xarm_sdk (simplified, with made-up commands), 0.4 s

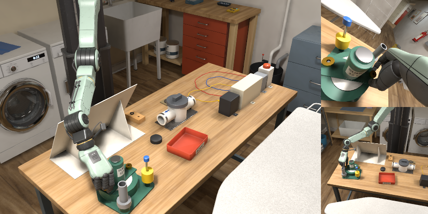R 725 -265 924, -4 -1 -100, 99 13 -4, 16, tips 17 32 149, 23 81 151, 9 53 84, -14 50 76. Base. Camera 1600 -531 1819, -73 43 -53, 51 86 -1
arm.set_servo_cartesian([725.3, -264.9, 924.1, -177.9, 0.0, 97.7])
arm.set_gripper_position(118)
arm.move_thumb(17.2, 31.9, 148.7)
arm.move_index(23.1, 80.6, 150.6)
arm.move_middle(8.6, 53.3, 84.3)
arm.move_ring(-13.6, 49.6, 75.6)
base.move(0.0, 0.0, 0.0)

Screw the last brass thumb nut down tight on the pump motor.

arm.set_servo_cartesian([725.6, -264.7, 924.0, -177.8, 0.0, 97.7])
arm.set_gripper_position(0)
arm.move_thumb(3.5, 43.6, 147.9)
arm.move_index(36.4, 67.9, 149.8)
arm.move_middle(8.6, 53.3, 84.4)
arm.move_ring(-13.6, 49.6, 75.7)
base.move(0.1, 0.0, 0.0)
